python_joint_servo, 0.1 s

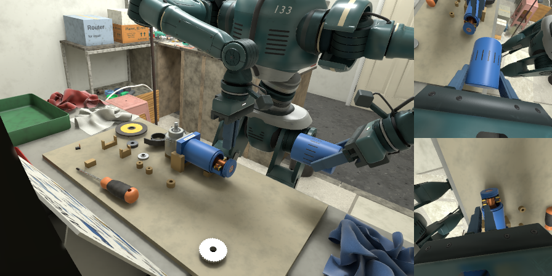R joints 97 -2 -103 92 -84 77 2, 363 95 111, 0 0 -100, 100 1 0, 8. L joints 72 97 -87 118 -49 64 -84, 311 301 135, 0 -71 -71, -100 -1 0, 61. Torso joints 427. Base. Camera 875 405 438, -71 -52 -47, -62 78 7
right.servo_j([1.689, -0.034, -1.791, 1.613, -1.463, 1.342, 0.040])
right.gripper.move(0.008)
left.servo_j([1.254, 1.692, -1.521, 2.067, -0.855, 1.117, -1.465])
left.gripper.move(0.061)
torso.move(0.427)
base.move(0.000, 0.000, 0.000)

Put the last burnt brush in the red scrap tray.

right.servo_j([1.678, -0.037, -1.799, 1.609, -1.471, 1.335, 0.038])
right.gripper.move(0.009)
left.gripper.move(0.051)
